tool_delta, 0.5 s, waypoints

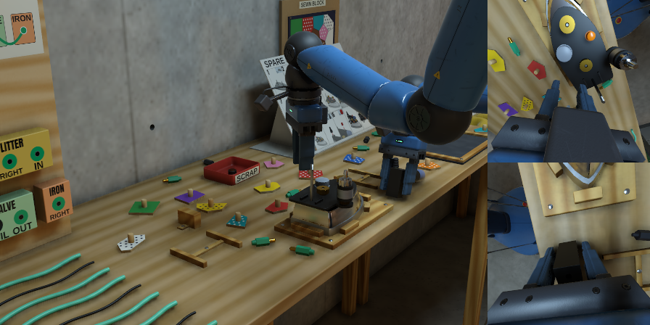R 343 511 1283, -17 96 -21, -77 1 64, 45. L 113 395 1146, 1 100 0, 19 -1 -98, 32. Base. Camera 536, -1 33 95, 100 2 0

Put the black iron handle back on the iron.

R499500502500500500458 L391527499500500500500 B500500500
